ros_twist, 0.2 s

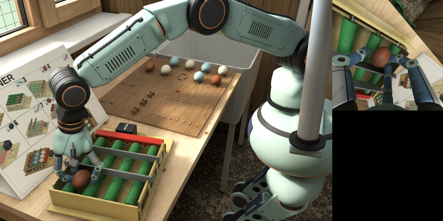R 436 522 78, 9 6 -99, 98 17 10, 40, tips 0 -53 146, 12 8 148, -13 8 147. Base. Camera -12 955 650, 34 -77 -55, -91 -41 0

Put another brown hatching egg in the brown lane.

twist: {linear: {x: -0.002, y: -0.009, z: 0.048}, angular: {x: 0.00, y: 0.00, z: 0.00}}
gripper: {position: 0.039}
thumb: {thumb_x: 0.000, thumb_y: 0.000, thumb_z: 0.000}
index: {index_x: 0.000, index_y: 0.000, index_z: 0.000}
middle: {middle_x: 0.000, middle_y: 0.000, middle_z: 0.000}
cmd_vel: {linear: {x: 0.000, y: 0.000}, angular: {z: 0.00}}
